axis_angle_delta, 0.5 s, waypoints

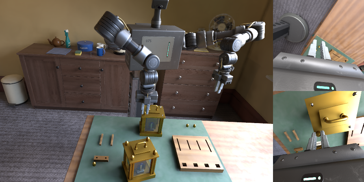R 460 -147 179, 0 0 -100, 18 98 0, 15. L 380 341 238, 0 0 -100, 99 17 0, 14. Base. Camera 1220 -407 765, -84 22 -50, 22 97 7

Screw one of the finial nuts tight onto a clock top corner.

right position: 0.0 0.0 0.2; rotation: 0.00 0.00 -1.00 43.7; gripper: 0.0
left position: 0.0 0.0 0.0
base: 0.0 0.0 0.0
